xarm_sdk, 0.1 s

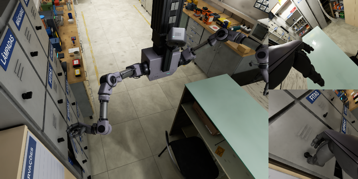R 385 -823 1312, 27 -96 -4, -96 -27 -10, 42, tips 14 19 125, 23 75 125, 5 76 125, -14 80 122, -33 72 110. L 593 425 1461, 0 0 -100, -100 0 0, 96, tips 15 12 123, 26 -105 124, 5 -106 125, -16 -106 122, -40 -102 103. Base. Camera 981 -620 2248, -63 25 -74, 36 93 0
right.set_servo_cartesian([385.0, -822.9, 1312.2, -111.5, -84.0, -142.7])
right.set_gripper_position(369)
right.move_thumb(14.3, 19.0, 124.7)
right.move_index(23.0, 75.1, 125.0)
right.move_middle(5.0, 76.2, 125.5)
right.move_ring(-13.7, 80.1, 121.9)
right.move_little(-33.4, 72.3, 109.6)
left.set_servo_cartesian([592.6, 424.7, 1460.6, -180.0, 0.0, -90.0])
left.set_gripper_position(850)
left.move_thumb(15.0, 12.0, 123.1)
left.move_index(25.9, -105.4, 124.4)
left.move_middle(5.0, -106.2, 125.3)
left.move_ring(-16.1, -106.4, 121.7)
left.move_little(-39.7, -102.0, 103.2)
base.move(0.0, 0.0, 0.0)

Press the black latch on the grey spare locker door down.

right.set_servo_cartesian([371.4, -777.9, 1314.2, -111.9, -84.1, -142.4])
right.set_gripper_position(499)
right.move_thumb(14.6, 11.8, 124.7)
right.move_index(24.0, 82.1, 126.0)
right.move_middle(5.0, 83.7, 125.4)
right.move_ring(-14.4, 87.9, 121.9)
right.move_little(-35.5, 82.0, 109.5)
left.set_servo_cartesian([592.6, 424.8, 1460.5, -180.0, 0.0, -90.0])
base.move(0.1, 0.0, 0.0)
